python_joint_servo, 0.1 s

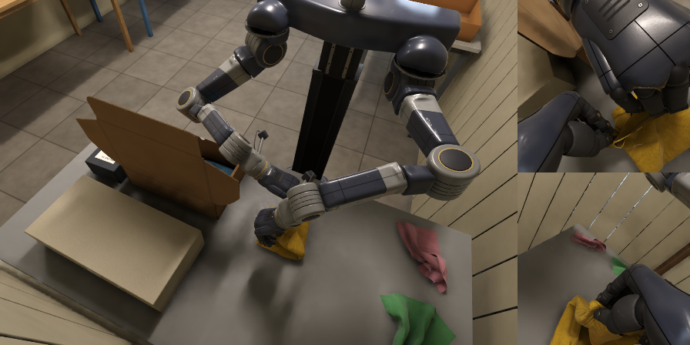R joints 43 55 -83 101 91 -60 -44, 397 16 905, 0 29 -96, 0 96 29, 0, tips 15 38 124, 22 52 126, 3 48 125, -13 47 122, -27 49 109. L joints 17 90 -99 70 106 -65 -41, 514 19 896, 0 29 -96, 0 96 29, 0, tips 14 -41 125, 22 -50 126, 5 -52 125, -12 -47 122, -27 -49 109. Torso joints 550. Base. Camera 848 81 1642, -55 -21 -81, -40 92 4
right.servo_j([0.754, 0.954, -1.442, 1.768, 1.589, -1.055, -0.769])
right.gripper.move(0.000)
right.move_thumb(0.015, 0.038, 0.124)
right.move_index(0.022, 0.052, 0.126)
right.move_middle(0.003, 0.048, 0.125)
right.move_ring(-0.013, 0.047, 0.122)
right.move_little(-0.027, 0.049, 0.109)
left.servo_j([0.297, 1.573, -1.730, 1.223, 1.851, -1.143, -0.713])
left.gripper.move(0.000)
left.move_thumb(0.014, -0.041, 0.125)
left.move_index(0.022, -0.050, 0.126)
left.move_middle(0.005, -0.052, 0.125)
left.move_ring(-0.012, -0.047, 0.122)
left.move_little(-0.027, -0.049, 0.109)
torso.move(0.550)
base.move(0.000, 0.000, 0.000)

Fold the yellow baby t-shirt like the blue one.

right.servo_j([0.814, 0.911, -1.465, 1.753, 1.612, -1.059, -0.855])
right.move_thumb(0.020, 0.074, 0.106)
right.move_index(0.018, 0.028, 0.115)
right.move_middle(0.005, 0.039, 0.120)
right.move_little(-0.028, 0.049, 0.109)
left.servo_j([0.243, 1.560, -1.749, 1.188, 1.827, -1.140, -0.690])
left.move_thumb(0.020, -0.079, 0.104)
left.move_index(0.018, -0.029, 0.115)
left.move_middle(0.005, -0.040, 0.119)
left.move_little(-0.028, -0.049, 0.109)
